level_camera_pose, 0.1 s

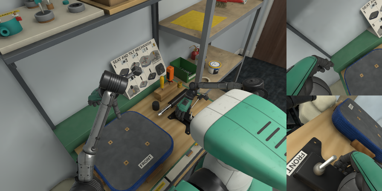R 204 990 802, 2 100 -1, -72 0 -69, 51, tips 16 8 125, 21 75 125, 4 75 125, -13 75 122, -27 75 109. L -169 512 471, -1 100 0, 70 0 -72, 96, tips 15 12 123, 21 -106 124, 4 -106 125, -13 -107 122, -28 -104 102. Base. Camera 1027, -5 69 72, 100 8 0
R551748451502600499428500431051t500500500i500500500m500500500r500500500l500500500 L458628368499600500570500428096t500500500i500500500m500500500r500500500l500500500 B500500500

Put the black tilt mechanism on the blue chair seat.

R551747450501600499428500431037t503547487i499475493m500486496r500493498l500498500 L458628367499600500569500428096
